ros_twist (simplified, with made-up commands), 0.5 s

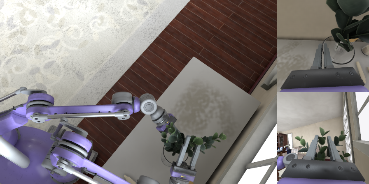R 172 -652 453, 88 4 48, 14 -98 -17, 31. L 205 -642 220, -27 -81 -53, -96 25 12, 5. Camera -44 -535 1380, 31 13 -94, 37 -93 0

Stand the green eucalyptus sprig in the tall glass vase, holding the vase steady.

right_twist: {linear: {x: -0.015, y: -0.007, z: -0.130}, angular: {x: 0.00, y: -0.01, z: 0.02}}
right_gripper: {position: 0.027}
left_twist: {linear: {x: 0.000, y: 0.000, z: 0.000}, angular: {x: 0.00, y: 0.00, z: 0.00}}
left_gripper: {position: 0.005}
